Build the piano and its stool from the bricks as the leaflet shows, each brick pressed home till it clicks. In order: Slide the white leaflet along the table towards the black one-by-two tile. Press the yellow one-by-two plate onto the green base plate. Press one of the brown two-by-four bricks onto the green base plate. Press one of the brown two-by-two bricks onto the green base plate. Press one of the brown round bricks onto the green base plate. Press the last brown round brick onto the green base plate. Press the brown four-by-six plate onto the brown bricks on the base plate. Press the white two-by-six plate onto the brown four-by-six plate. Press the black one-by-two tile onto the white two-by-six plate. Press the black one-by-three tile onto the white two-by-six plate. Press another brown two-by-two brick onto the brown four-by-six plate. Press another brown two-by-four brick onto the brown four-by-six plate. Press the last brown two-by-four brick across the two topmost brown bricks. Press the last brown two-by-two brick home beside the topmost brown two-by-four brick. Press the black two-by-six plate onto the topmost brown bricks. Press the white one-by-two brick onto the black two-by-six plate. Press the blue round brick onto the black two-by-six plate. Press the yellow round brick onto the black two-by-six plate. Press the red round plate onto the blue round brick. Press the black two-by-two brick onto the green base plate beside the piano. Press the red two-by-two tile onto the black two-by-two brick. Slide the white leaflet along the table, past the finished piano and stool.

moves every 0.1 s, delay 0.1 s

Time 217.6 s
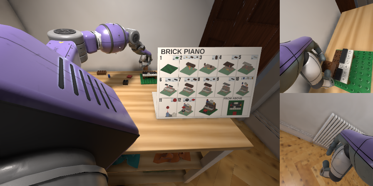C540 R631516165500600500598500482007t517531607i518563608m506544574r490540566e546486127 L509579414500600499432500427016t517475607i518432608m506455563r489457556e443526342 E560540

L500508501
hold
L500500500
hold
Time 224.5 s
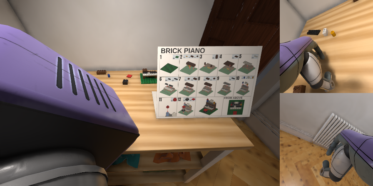C540 R631515165500600500598500482007t517531607i518563608m506544574r490540566e546486127 L399588333503600500552499415023t517480606i516427607m506457574r490460566e408575245 E560540

L465495465500481501500e519520496
L469495469499482501500e516520506
L473496475498484501500e511516511
L478500480498486501500e509514512
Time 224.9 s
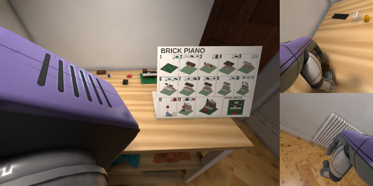C540 R631515165500600500598500482007t517531607i518563608m506544574r490540566e546486127 L383587317501600502574501433023t517480606i516427607m506457574r490460566e416582241 E560540

L484503486498489500500e507512511
L492503493e504507507
L497501498
hold
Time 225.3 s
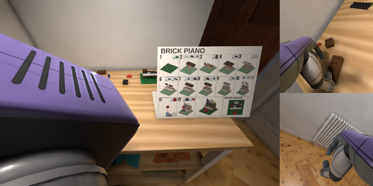C540 R631516165500600500598500482007t517531607i518563608m506544574r490540566e546486127 L376587310501600500584499445023t517480606i516427607m506457574r490460566e419587245 E560540

hold
hold
L501506505500499501500t500499500i500501500
L502512510t500496499i500504499m500500499r500500499
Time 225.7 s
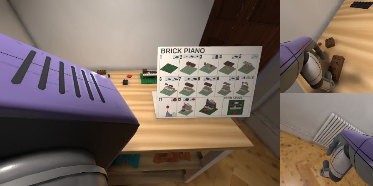C540 R631516165500600500598500482007t517531607i518563608m506544574r490540566e546486127 L376587310500600500584499445023t517480606i516427607m506457574r490460566e419587245 E560540

L503514509t500499500i500501500m500500501r500500501e508509506
L502512505t500497500i500503500m500500499r500500499e510510506
L500507501t500500501i500500501m500500501r500500501e507507503
hold
